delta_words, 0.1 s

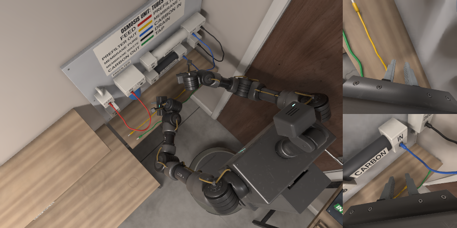R 82 1251 650, -10 77 62, 98 -4 22, 29. L -100 1384 500, -57 78 27, -5 -37 93, 23. Base. Camera 2321, 1 95 31, 100 -1 0

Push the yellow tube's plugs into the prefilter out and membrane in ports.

R right 3 down 46 near 14 cw 6 L left 33 down 13 near 40 tipnear 6 ccw 7 tipleft 1 B500500500
